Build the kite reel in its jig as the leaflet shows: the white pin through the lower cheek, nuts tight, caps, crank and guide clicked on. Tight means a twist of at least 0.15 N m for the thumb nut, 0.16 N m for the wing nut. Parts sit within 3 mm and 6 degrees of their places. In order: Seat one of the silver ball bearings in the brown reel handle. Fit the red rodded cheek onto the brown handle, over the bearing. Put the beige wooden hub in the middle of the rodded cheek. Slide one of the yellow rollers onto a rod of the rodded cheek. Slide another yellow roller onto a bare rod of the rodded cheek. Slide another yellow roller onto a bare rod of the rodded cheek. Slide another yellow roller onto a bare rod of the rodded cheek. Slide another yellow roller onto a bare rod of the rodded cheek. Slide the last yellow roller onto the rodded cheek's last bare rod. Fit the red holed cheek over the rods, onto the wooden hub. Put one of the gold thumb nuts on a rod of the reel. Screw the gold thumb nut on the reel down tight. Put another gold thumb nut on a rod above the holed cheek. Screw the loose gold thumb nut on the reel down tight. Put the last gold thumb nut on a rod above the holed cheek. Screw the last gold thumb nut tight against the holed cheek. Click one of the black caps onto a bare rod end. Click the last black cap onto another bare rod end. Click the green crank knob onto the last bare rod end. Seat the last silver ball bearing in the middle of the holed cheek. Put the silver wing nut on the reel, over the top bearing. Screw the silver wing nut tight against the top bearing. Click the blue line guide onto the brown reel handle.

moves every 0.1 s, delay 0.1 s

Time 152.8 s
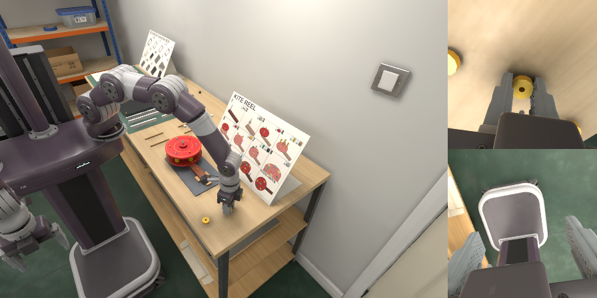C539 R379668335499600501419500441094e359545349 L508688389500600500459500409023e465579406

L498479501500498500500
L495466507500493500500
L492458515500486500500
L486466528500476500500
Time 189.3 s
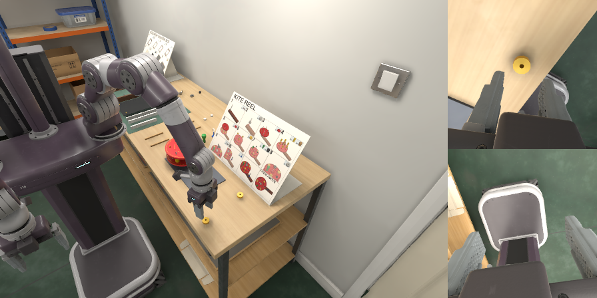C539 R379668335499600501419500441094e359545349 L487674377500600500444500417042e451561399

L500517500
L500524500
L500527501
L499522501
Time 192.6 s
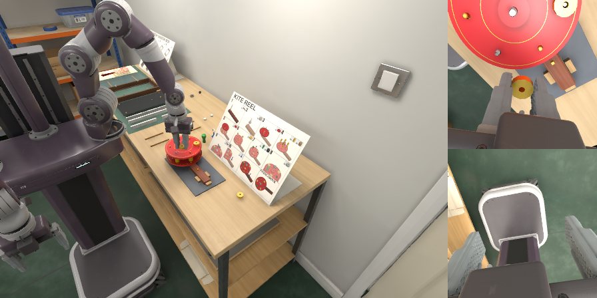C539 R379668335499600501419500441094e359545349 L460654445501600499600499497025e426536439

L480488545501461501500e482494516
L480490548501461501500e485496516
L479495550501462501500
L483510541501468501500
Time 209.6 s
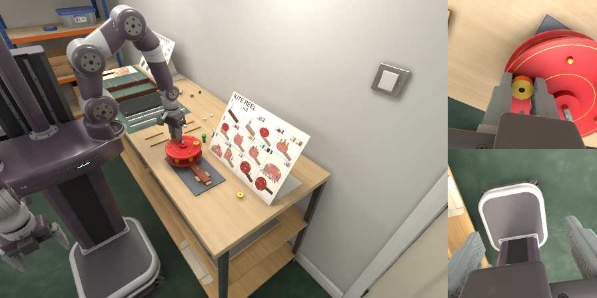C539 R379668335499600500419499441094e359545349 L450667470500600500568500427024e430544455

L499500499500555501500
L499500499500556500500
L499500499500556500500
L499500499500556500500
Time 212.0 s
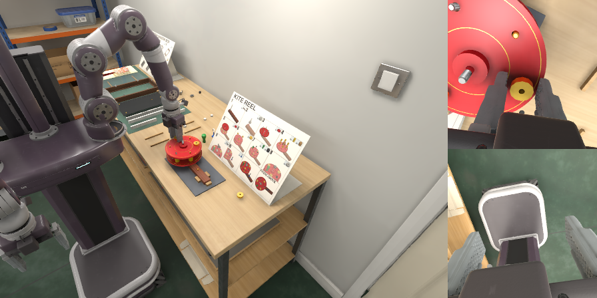C539 R379668335499600500419499441094e359545349 L450667470500600500416500554034e430544456

L499500500500446500500
L500499500500444499500
L499499500500444499500
L499499500499444500500
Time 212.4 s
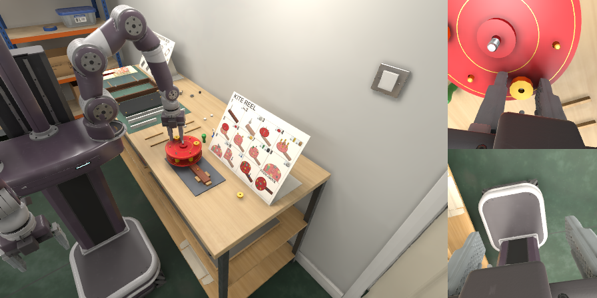C539 R379668335499600500419499441094e359545349 L450667470501600501403501474034e430544456

L499499500499444500500
L499499500500445500500
L499500500500445500500
L499500499500444500500
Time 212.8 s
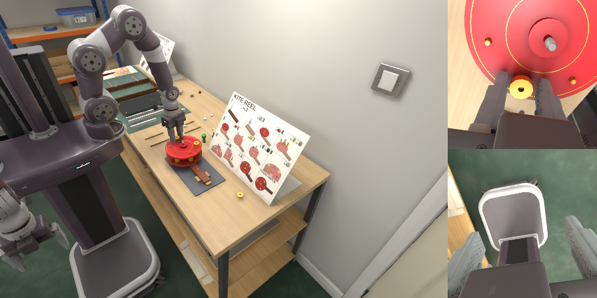C539 R379668335499600500419499441094e359545349 L450667470500600500446500416034e430544456

L499499499500444500500
L499499500499445499500
L499499500499445499500
L499499500500444500500
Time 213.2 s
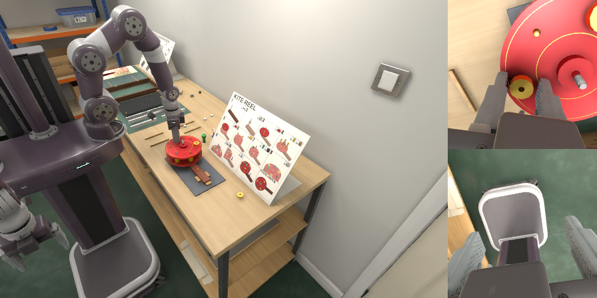C539 R379668335499600501419500441094e359545349 L450667470500600500537500407034e430544456

L499499499500444500500
L499499499500444499500
L499499500500444499500
L499499500499445500500
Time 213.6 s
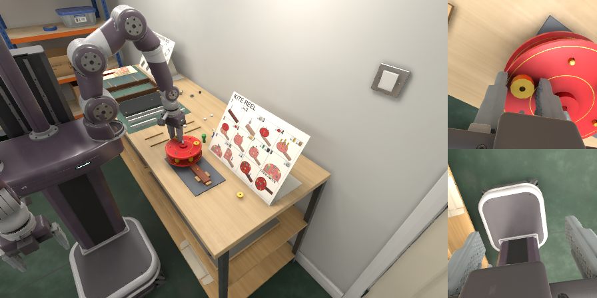C539 R379668335499600501419499441094e359545349 L450667470500600501594500467034e430544456

L499499500499445500500
L499499500500444499500
L499499499500444499500
L499499499500445500500
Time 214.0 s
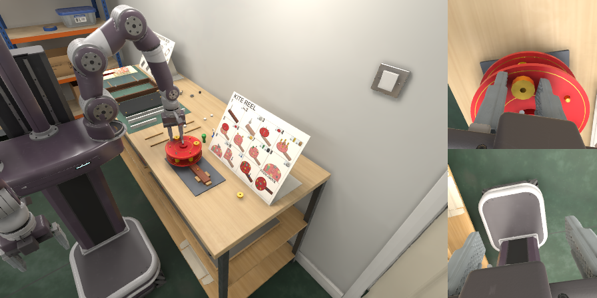C539 R379668335499600500419499441094e359545349 L450667470500600500592500539034e430544456

L500499500499444500500
L500500500500444499500
L499500500500444499500
L499499500500449500465
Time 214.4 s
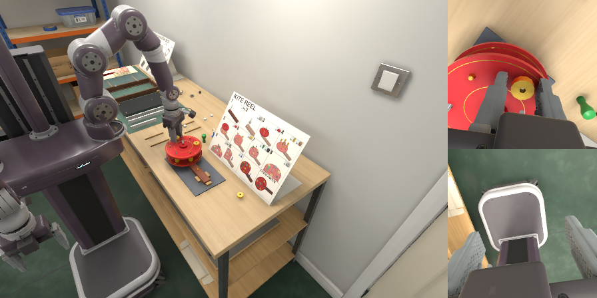C539 R379668335499600500419499441094e359545349 L450667470500600500532500595034e430544456

L499499500500468500500
L499499499
hold
hold
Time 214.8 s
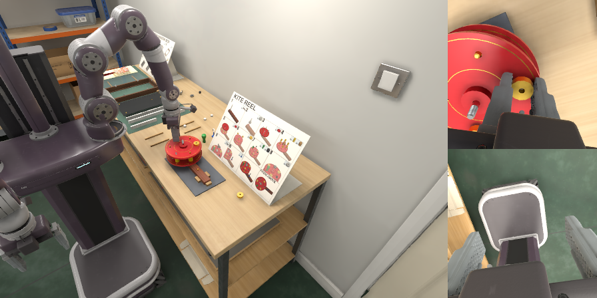C539 R379668335499600500419499441094e359545349 L450667470500600500493500600024e430544456

hold
L499499499500523500500
L499499499500547500500
L499499499500555500500
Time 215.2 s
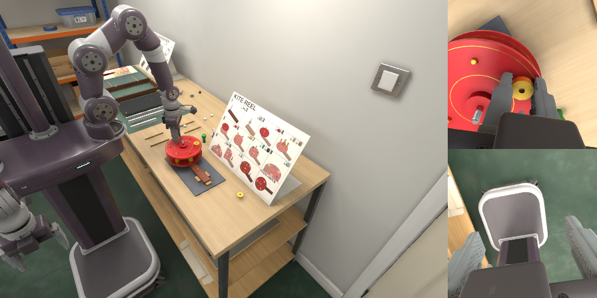C539 R379668335499600500419499441094e359545349 L450667470500600500528500596024e430544456

L499499499500555500500
L499500499500556500500
L499500499500556500500
L498500499500555500500
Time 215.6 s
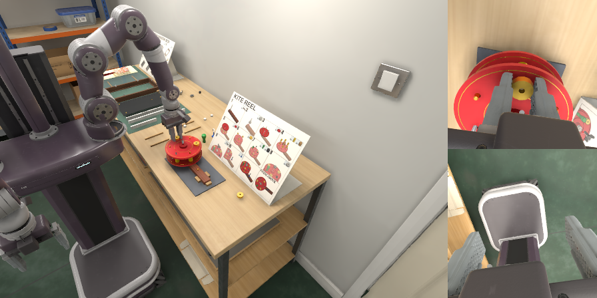C539 R379668335499600500419499441094e359545349 L450667470500600500590500543024e430544456

L498499499500555501500
L499499499501556501500
L499500499500556500500
L499500499500556500500
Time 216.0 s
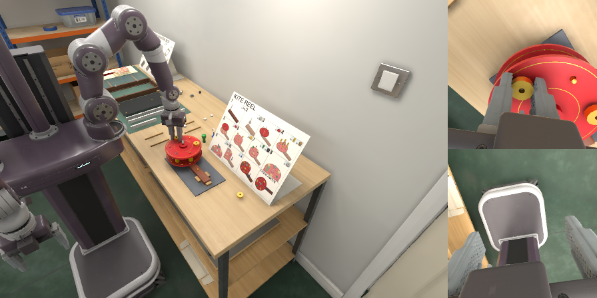C539 R379668335499600500419499441094e359545349 L450667470500600500592500461024e431544456

L499499499500556500500
L499499500500556500500
L499499500500556500500
L499499499501555500500
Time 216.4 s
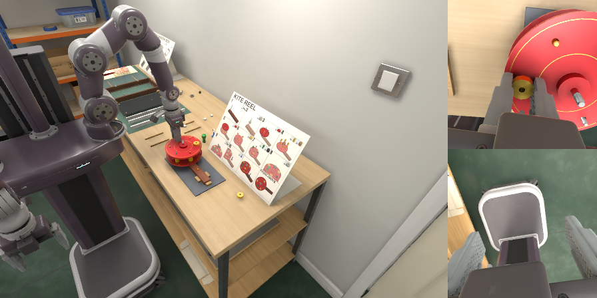C539 R379668335499600500419499441094e359545349 L450667470500600500532500405023e431544456

L499499499501555500500
L499499499500555500500
L499500499500556500500
L499500499500556500500
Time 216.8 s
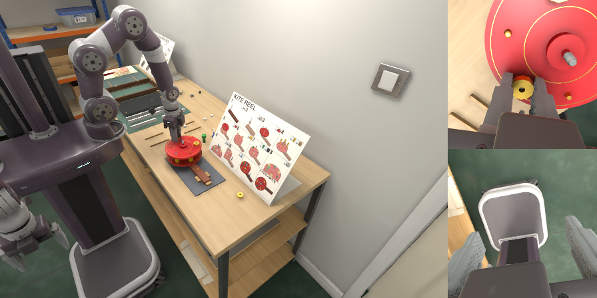C539 R379668335499600500419499441094e359545349 L450667470500600500450500413023e431544456

L499499499500556500500
L499499499501556500500
L499499499501555500500
L499500499500555500500
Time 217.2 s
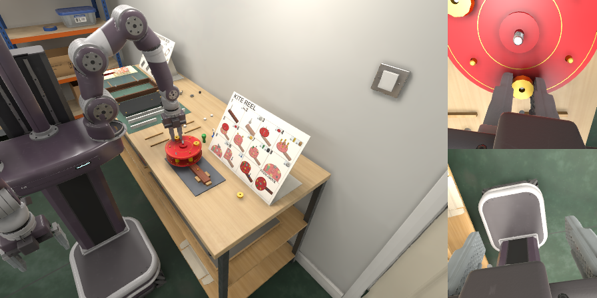C539 R379668335499600500419499441094e359545349 L450667470500600500405500469023e431544456

L499500499500556500500
L499500499500556500500
L499499499500552500500
L499499499500532500500
